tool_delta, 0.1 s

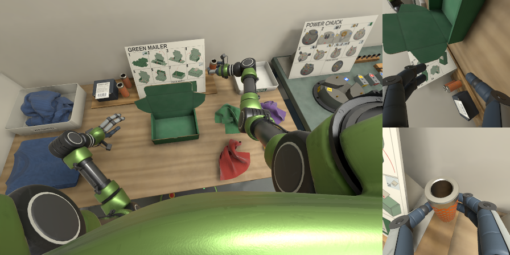R 132 703 733, -45 50 73, 85 -1 53, 32, tips 0 -28 145, 12 20 146, -12 23 147. L -347 659 326, 49 42 76, -46 87 -18, 76, tips 0 47 145, 12 -46 147, -12 -46 146. Base. Camera 1625, 0 91 42, 100 0 0

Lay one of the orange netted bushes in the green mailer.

R514474439497498476485t500524492i500481493m500480494 L500500500500500500501t500500500i500500500m500500500 B500500500
